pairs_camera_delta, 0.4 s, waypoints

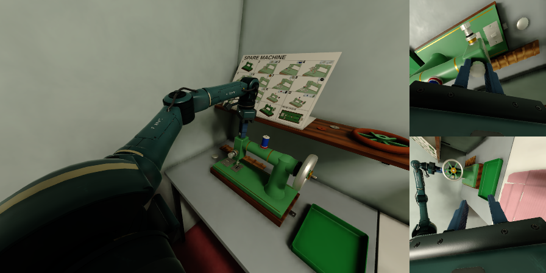R 595 314 105, -38 -10 92, 59 74 33, 39. L 173 -15 632, 0 88 47, -3 -47 88, 27. Base. Head 50 29. Camera 1357, 0 -88 -48

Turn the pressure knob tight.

R: position x=+0 y=+0 z=+0 rotation rx=+0.1 ry=+0.0 rz=+0.0 | L: position x=+0 y=-1 z=+2 rotation rx=+0.0 ry=+30.1 rz=+16.4 grip=-8 | base forward=+0 left=+0 turn_left=+0.0 | head pan=-0.1 tilt=+0.0
